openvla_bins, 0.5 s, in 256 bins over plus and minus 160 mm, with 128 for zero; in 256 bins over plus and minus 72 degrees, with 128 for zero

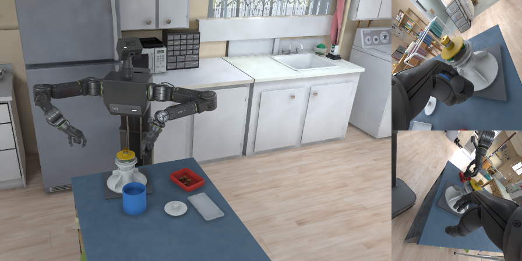R -618 74 2022, -4 89 45, 100 2 7, 44, tips 13 11 105, 20 68 105, 6 68 105, -8 33 56, -18 33 50. L -256 111 2074, -5 89 45, 58 -34 74, 36, tips 13 -15 104, 20 -65 105, 5 -64 105, -8 -34 48, -18 -34 43. Base. Camera 1202, 4 -89 -45

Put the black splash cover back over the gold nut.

128 128 128 128 128 128 139 128 128 128 128 128 128 128 128 128 128 128 128 128 128 128 71 98 64 128 128 128 67 129 125 126 128 130 128 128 129 128 128 127 127 128 127 128 128 128 128
